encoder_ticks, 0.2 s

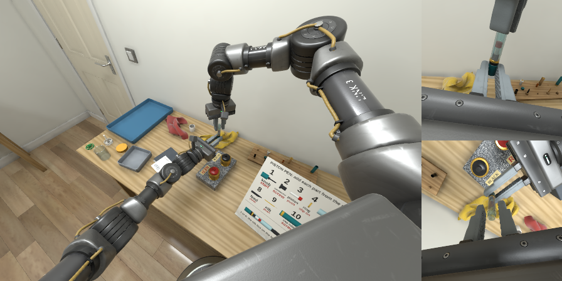R joints 104 24 -117 83 -70 15 149, 597 -239 263, 1 0 -100, 1 100 0, 22. L joints 39 -7 -60 56 -8 11 -152, 598 -237 194, 43 -90 0, -90 -43 0, 12. Torso joints 875. Base. Head -20 48. Camera 125 -28 749, 63 -23 -74, -34 -94 0
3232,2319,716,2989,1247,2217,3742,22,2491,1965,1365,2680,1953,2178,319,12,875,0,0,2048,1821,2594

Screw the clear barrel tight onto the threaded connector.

3255,2308,669,2996,1285,2240,3433,22,2491,1965,1365,2680,1952,2178,319,0,875,0,0,2048,1821,2594
